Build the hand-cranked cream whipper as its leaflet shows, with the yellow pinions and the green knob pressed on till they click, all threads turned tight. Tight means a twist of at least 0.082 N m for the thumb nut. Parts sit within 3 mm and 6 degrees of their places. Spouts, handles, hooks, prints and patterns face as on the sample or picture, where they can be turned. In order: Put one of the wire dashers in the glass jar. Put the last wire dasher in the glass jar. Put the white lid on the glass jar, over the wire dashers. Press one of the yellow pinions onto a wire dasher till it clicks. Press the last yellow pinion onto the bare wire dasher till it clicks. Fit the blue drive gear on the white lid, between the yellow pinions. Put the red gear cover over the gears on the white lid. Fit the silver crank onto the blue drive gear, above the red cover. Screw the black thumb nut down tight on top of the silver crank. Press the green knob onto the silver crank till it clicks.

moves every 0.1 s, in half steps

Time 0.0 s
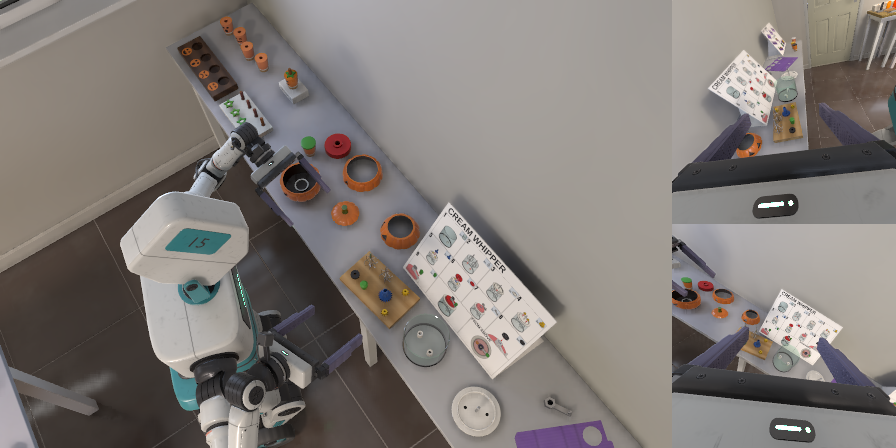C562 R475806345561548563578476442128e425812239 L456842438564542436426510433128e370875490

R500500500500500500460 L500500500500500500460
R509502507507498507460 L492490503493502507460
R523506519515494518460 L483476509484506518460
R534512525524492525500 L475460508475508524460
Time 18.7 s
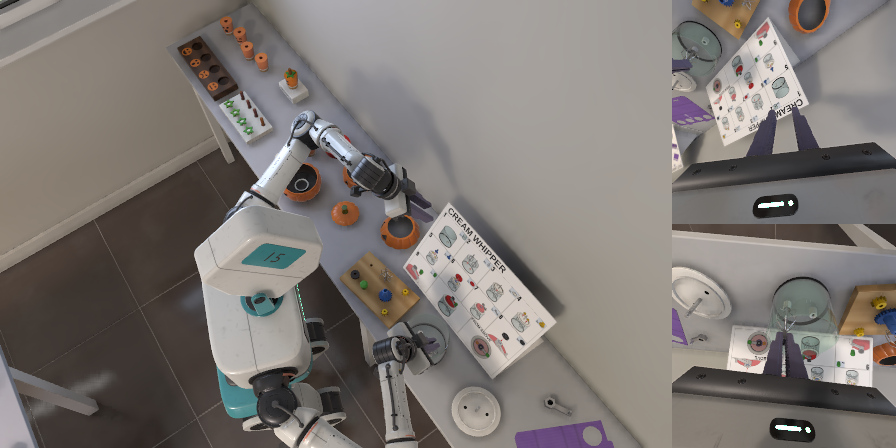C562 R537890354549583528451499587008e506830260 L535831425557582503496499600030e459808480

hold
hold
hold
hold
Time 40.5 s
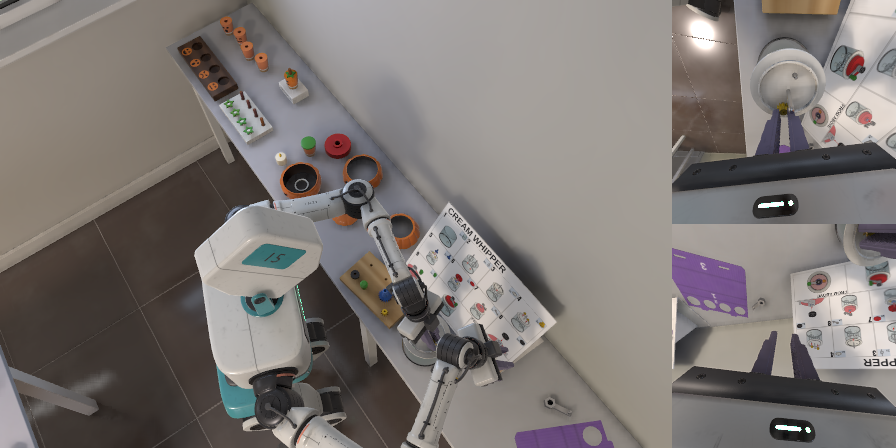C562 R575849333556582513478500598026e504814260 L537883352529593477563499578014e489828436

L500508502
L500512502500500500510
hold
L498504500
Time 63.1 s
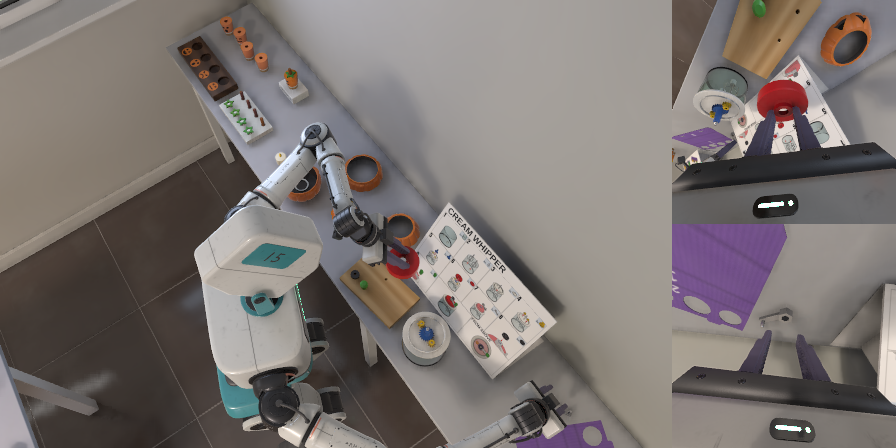C562 R615900318552580531450499586046e511838270 L521864404554584495509500600033e463822480

L529476393500526498500e564484436
L531478392498526500500e557484433
L531486392498526500500
L531494392500526498500
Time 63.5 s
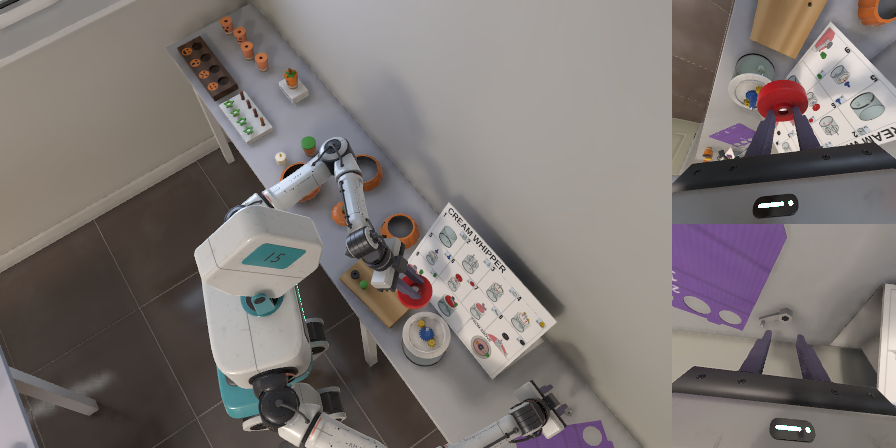C562 R615900318552580531450499586046e511838270 L527860380552584485528500596033e476818464

L529504395500526498500
L528514401498526498500
L521520424498520498500
L515520451500512498500
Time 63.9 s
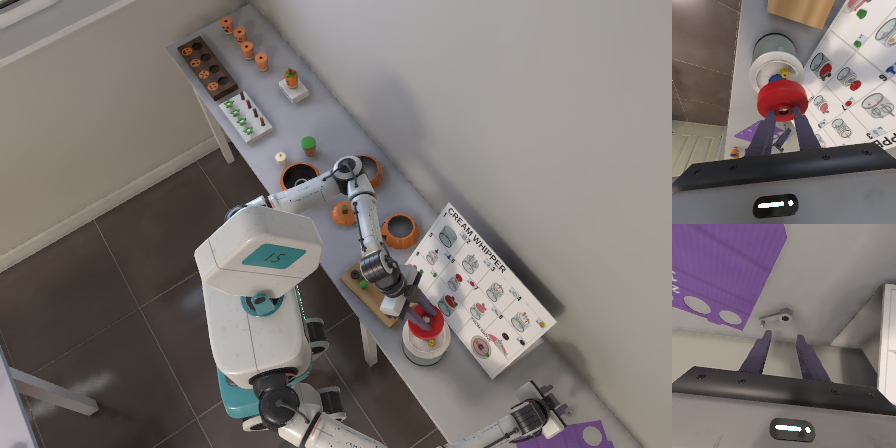C562 R615900318552580531450499586046e511838270 L533863361549584476544500590033e485820450

L507512477500506498500
L501504494
L500500500
hold
L500502502
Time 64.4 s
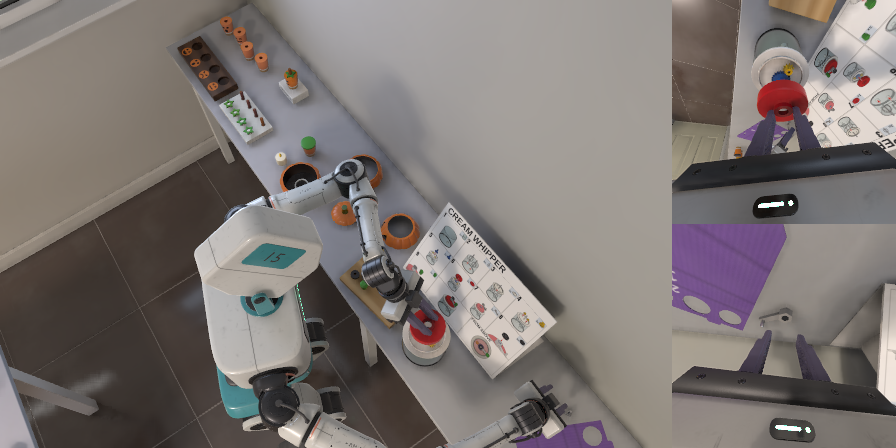C562 R615900318552580531450499586046e511838270 L533864359550583475545499589033e485821448

L502516502e499500504
L504530501
L502538502
L500542502
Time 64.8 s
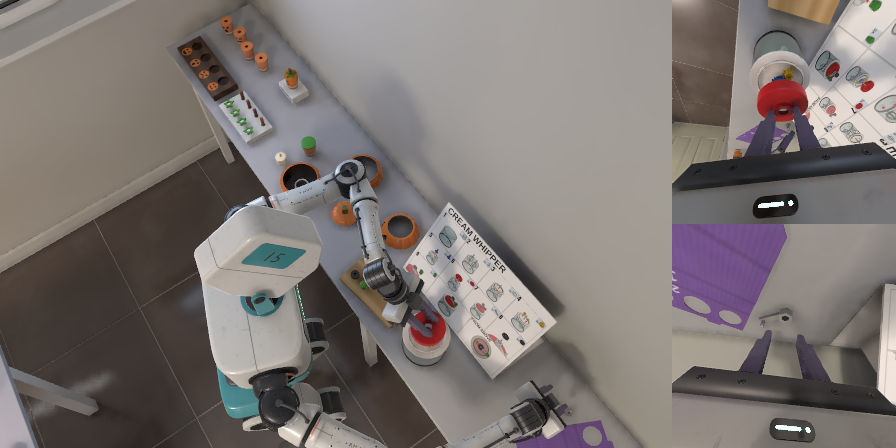C562 R615900318552580531450499586046e511838270 L534869359549583476545499589033e485823448

L500536502
L500528500
L498526500
L500526500
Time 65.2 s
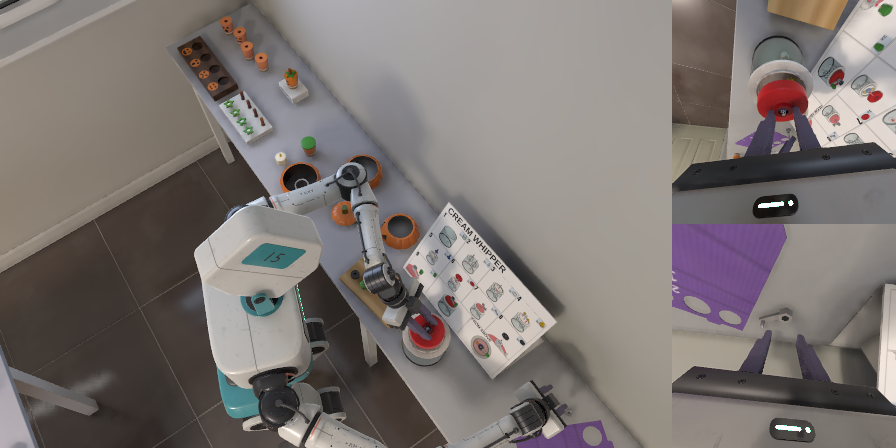C562 R615900318552580531450499586046e511838270 L534876359549583476545499589033e485827449

L500524500
L500520500
L500512500
hold
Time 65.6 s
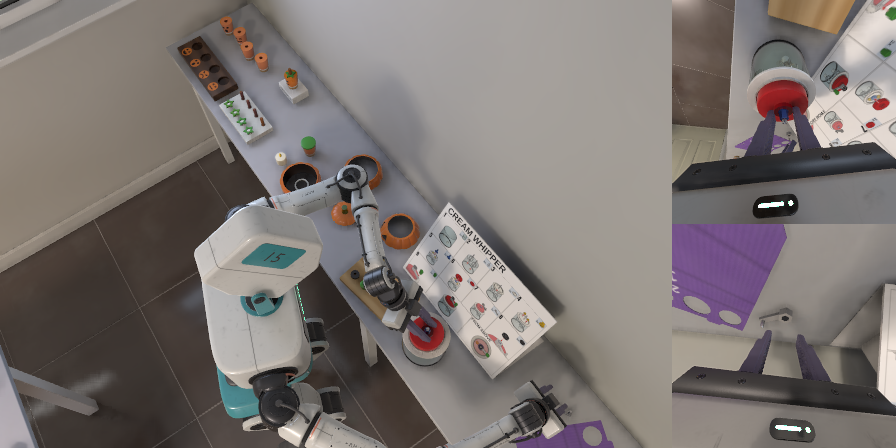C562 R615900318552580531450499586046e511838270 L534880359549583475545499589033e485830449

hold
L500500500500500500515
hold
hold
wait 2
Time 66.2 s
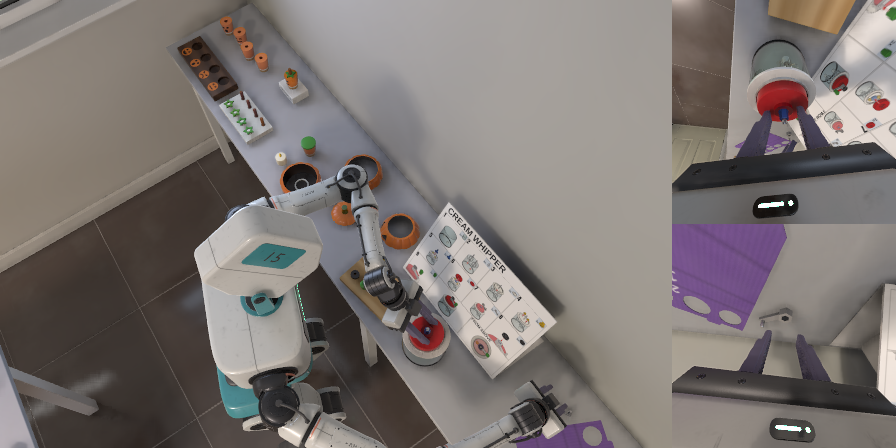C562 R615900318552580531450499586046e511838270 L534881359549583475545500589048e485830449

hold
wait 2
R502512500 L500482500
R504526499 L496466503500500502496
R502536500 L479468511503496506500
